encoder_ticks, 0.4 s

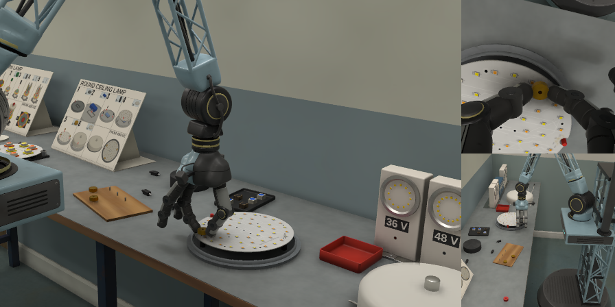R joints 39 28 11 133 -15 20 -110, 460 -227 60, 0 0 -100, -8 100 0, 17, tips 0 -19 176, 30 95 176, 0 22 177, -30 95 176. Torso joints 449. Camera -480 -1001 570, 77 58 -27, 61 -80 2
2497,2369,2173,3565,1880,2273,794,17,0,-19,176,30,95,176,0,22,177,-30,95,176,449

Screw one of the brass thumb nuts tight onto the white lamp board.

2362,2361,2021,3572,2086,2256,1198,2,0,-8,171,30,95,176,0,5,171,-30,95,176,449
